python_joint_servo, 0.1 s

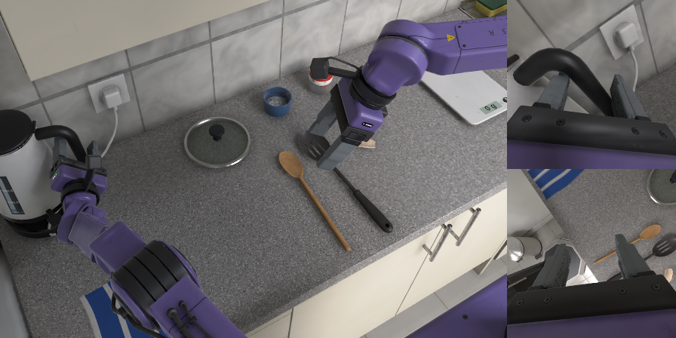R joints 138 35 62 108 112 66 -23, 474 -26 320, 18 40 -90, 91 -42 0, 66. L joints 99 15 2 48 -58 51 155, 828 322 170, 97 -26 -4, -22 -73 -65, 59. Torso joints 842. Camera 31 367 992, 53 -31 -79, -50 -87 0
right.servo_j([2.413, 0.610, 1.074, 1.889, 1.953, 1.150, -0.410])
right.gripper.move(0.066)
left.servo_j([1.720, 0.259, 0.040, 0.832, -1.007, 0.890, 2.700])
left.gripper.move(0.059)
torso.move(0.842)

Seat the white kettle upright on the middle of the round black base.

right.servo_j([2.421, 0.621, 1.074, 1.904, 1.950, 1.147, -0.404])
left.servo_j([1.740, 0.259, 0.031, 0.862, -0.998, 0.912, 2.629])
left.gripper.move(0.053)
